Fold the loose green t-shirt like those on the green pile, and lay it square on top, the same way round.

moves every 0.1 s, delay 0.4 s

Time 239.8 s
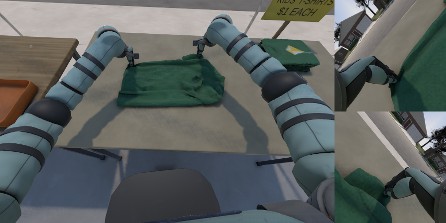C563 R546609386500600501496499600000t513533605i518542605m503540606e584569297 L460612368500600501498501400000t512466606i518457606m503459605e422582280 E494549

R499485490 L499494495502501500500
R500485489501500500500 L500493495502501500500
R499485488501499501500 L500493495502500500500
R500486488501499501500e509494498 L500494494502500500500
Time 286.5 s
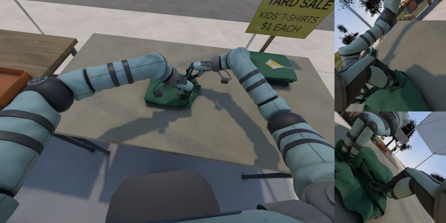C561 R530612354461592508410461521000t513532605i518543606m502544607e596591282 L523611323515599501401515498000t513468604i518457606m503464605e429567290 E494549

R488498500 L489499500 B497490500
R489498500 L489498501 B497491500
R490498500 L490498500 B498491500
R492498500 L492498500e496498500 B498492500
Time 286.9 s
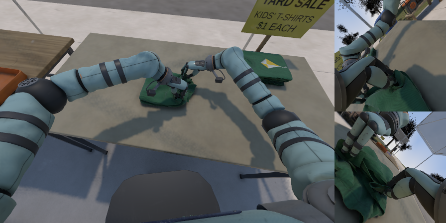C561 R524612355461592508410461521000t513532605i518543606m502544607e593591283 L517611324515599501401515498000t513468604i518457606m503464605e424567289 E494549

R494498500 L493499500 B498493500
R494498500 L493499499 B499494500
R494498499 L494498499 B499495500
R495499499 L495498500 B499496499
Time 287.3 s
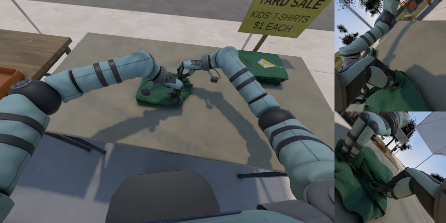C561 R520612355462592508410461520000t513532605i518543606m502544607e591591285 L513611325515599501401515498000t513468604i518457606m503464605e422568288 E494549

R496498499
L498499499 B499498500
R498498499
hold
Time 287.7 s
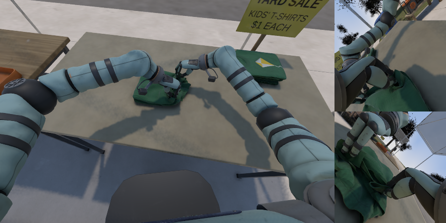C561 R518612355462592508410461521000t513532605i518543606m502544607e589591286 L511611325515599501401515498000t513468604i518457606m503464605e420567287 E494549

hold
hold
R502499498501500499500t505537478i497476486m502484490 L503498498501500501500t504467481i496527485m501510493
R505500498502500499500t503521490i499490495m501497496 L506498498503500503500t502482492i498511494m500496498
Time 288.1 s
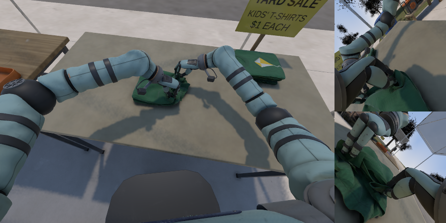C561 R517612355462592508410461521000t513532605i518543606m502544607e589591286 L510611325515599501401515498000t513468604i518457606m503464605e419567287 E494549

R506500498502500499500t500492499i500517501m501513499 L507499498504500504500t499510500i500484501m500476502
R505500497502500498500t500474500i500528500m500527498 L507498498503501504500t499526501i500473500m500469501
R505500497503500498500t500471500i499528499m501526498 L506499497503501504500t500530501i501472499m500472501
R505500498503500499500 L505499498503500503500t500521500m500483499
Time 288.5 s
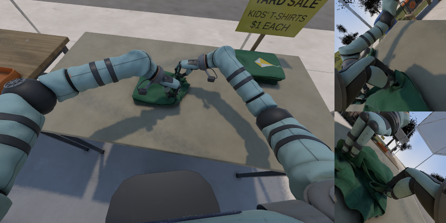C561 R518612355462592509410461520000t513532605i518543606m503544607e590591285 L511611325514599502401514498000t513468604i518457606m504464605e420566287 E494549

R504499498502500499500t500491499i500507499m500507499 L505499498503500503500t500508499i500492499m500491499
R504499498502500498500t500498500 L506499498503500504500
R505500498502500498500t500501500 L506499497503500504500
R505500498502500499500 L506499497503500503500
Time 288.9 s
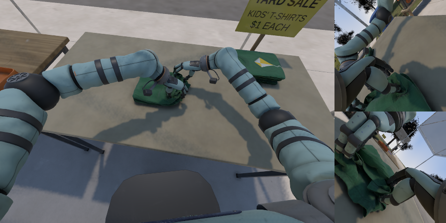C561 R520613355464593513409462519046t513510605i518569606m503569605e591592284 L514611324508599507400508499045t513490605i517432606m503433606e423564289 E494549

R504499498503500499500 L506499498504501503500
R504499499503500499500 L505499498504501504500
R505499499502500498500 L505500497503500504500
R505500498502500498500 L506500497503500504500
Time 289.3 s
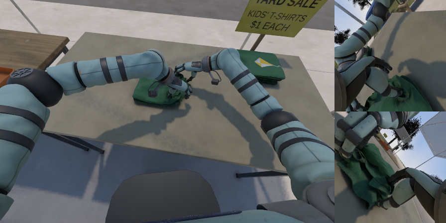C561 R523614355466593515408464518054t513506604i518573605m503573605e593592283 L517612324502599511400502500054t512494604i517427605m503427605e426561290 E494549

R503499498502500499500 L504499498503500504500
R502498498502500499500 L503498498503501503500
R501497498503500498500 L502497498503501503500
R500496499503500498500 L501496498503500504500
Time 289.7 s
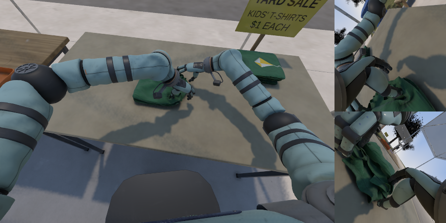C561 R525614355468593519408465516054t513506604i518573605m503573605e595592282 L519612324497599516400496500054t512494604i517427605m503427605e430559292 E494549

R499494499502500499500 L499496498503500504500
R498493499502500499500 L498495498503500503500
R497493500503501498500 L498494499503501503500
R497493500 L498494499503501504500
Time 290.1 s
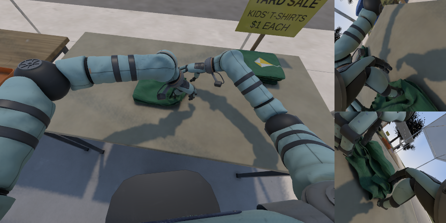C561 R526614354470593523407466515054t513506604i518573605m503573605e596592281 L521612324491598520400491501054t512494604i517427605m503427605e433557292 E494549

R497493499502500499500 L497495498503500504500
R498494499503500498500 L498496498503500503500
R498495499503500498500 L499497499503500503500
L499498499503500504500
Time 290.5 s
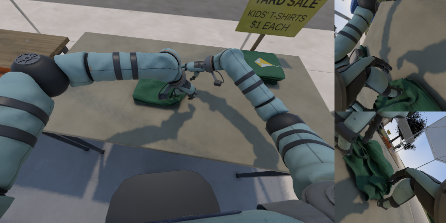C561 R526612355472593526406468515054t513506604i518573605m503573605e596592281 L520610324486596525401485501054t512494604i517427605m503427605e434554293 E494549

R499497499501500499500
hold
hold
hold
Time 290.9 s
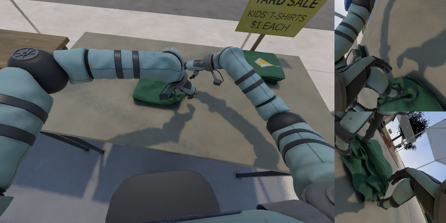C561 R525610355474592529406469513054t513506604i518573605m503573605e597591281 L519609324481594529402480500054t512494604i517427605m503427605e436551293 E494549

hold
hold
L500499498
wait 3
R499499499501500502500t500494500i500505500m500505500 L498498499502502502500t500505500i500495500m500495500
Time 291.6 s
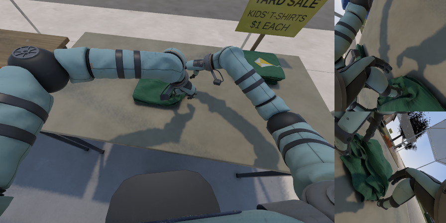C561 R525610355475592530406470513054t513506604i518573605m503573605e597591282 L519609324479593530402478500054t512494604i517427605m503427605e436550293 E494549

R499499499501499504500t500489500i500511500m500511500 L497498498502504505500t500511500i500490500m500489500
R499499499501499504500t500488500i500509501m500512501 L497499498502504506500t500512500i500488500m500488500
R498498499501500504500i500508500 L497499498502503506500
R498498500501500504500 L496499498502503506500
R498499500501500504500 L496498498503504506500
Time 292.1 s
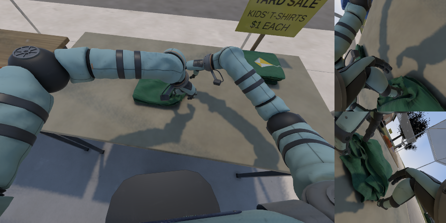C561 R525610355474592530406469513055t513505604i518574605m503574605e597591281 L519609324479593531403477501056t512495604i517426605m503426605e437550294 E494549

R498499499501500504500 L496498498503504506500
R499499499502499504500 L497499497502504506500
R499500499502499503500 L497501497502503505500
R498502499501500503500 L497502498502503505500
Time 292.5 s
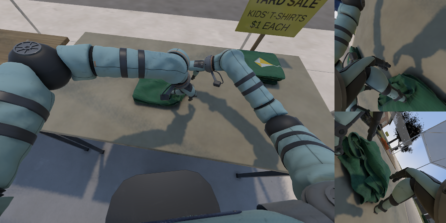C561 R524610356468589531408463512079t513493604i518585606m503585606e596594280 L518609323472589535405468505079t512507604i518414605m503415605e439548294 E494549

R498503499501500503500 L496502498502503505500
R498503500501500503500 L496503498501503505500
R498502500501500503500 L497503498501503505500
R498502499501499503500 L497503498502503505500
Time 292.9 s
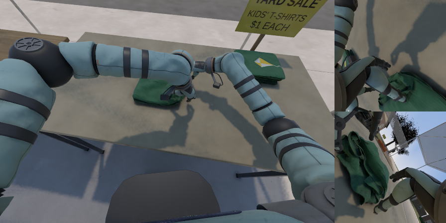C561 R524610356462587533410457510079t513493604i518586605m503585606e595596279 L517610323466585540409460510080t512507604i518414605m503415605e441546294 E494549

R498502499501499503500 L496503498502503504500
R499502499501500503500 L496502498502502504500
R499501499 L497501498501501503500
L499499499
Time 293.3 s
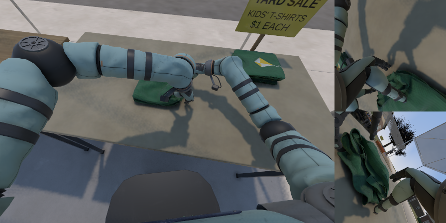C561 R523612356458584534412453510079t513493604i518586605m503585606e594598277 L515612323462582543413452513080t512507604i518414605m503415605e443546294 E494549

hold
hold
R498499499t500503500i500499500m500498499 L499499499t500496500i500503500m500503500
R498500499t500505500i500497500m500496499 L498500499t500494500i500505500m500505500
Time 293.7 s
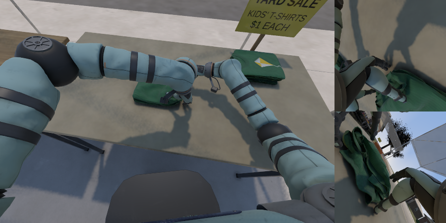C561 R523614356454582534414449508079t513493604i518586605m503585606e592600276 L514613323458578547417447515080t512507604i518414605m503415605e445546294 E494549

R498500499t500505500i500497500 L497501499t500494500i500505500m500505500
R497501499t500504500i500496500m500495500 L497501499t500495500i500504500m500505500
R497501499t500504500i500496500m500494501 L497501499t500494500i500504500m500505500
R497501499t501504500i500496500 L497500499t500494500i500504500m500505500
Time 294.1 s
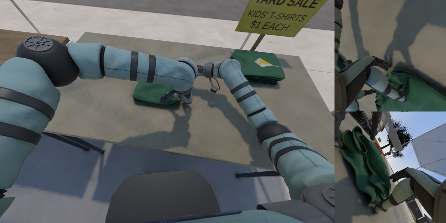C561 R522614356454582534414449508077t513495605i518585606m503584605e592600276 L514613323458578547417447515076t513505604i517416606m503416605e445546294 E494549

R497501500t501504500i500497500m500495500 L497500499t500494500i500504500m500505500
R497501500t501504500i500497500m500495500 L497500500t500495500i500504500m500505500
R497501499t501505500i500497500m500495500 L497500500t500495500i500504500m500505500
R497501499t501505500i500497500m500495500 L497500499t500495500i500504500m500505500
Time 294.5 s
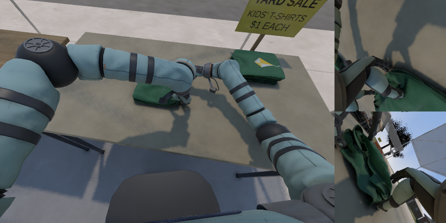C561 R522615356455582534414449508065t512500605i518579606m503578605e591601276 L513614323458578547417447515063t513498604i517422605m503422605e444546294 E494549

R497501499t501505500i500497500m500495500 L497500499t500495500i500504500m500505500
R497501499t501504500i500497500m500495500 L497500499t500496500i500505500m500505500
R497501499t501504500i500497500m500495500 L497500499t500496500i500505500m500505500
R496500499t501504500i500496500m500495500 L497500500t500496500i500505500m500505500
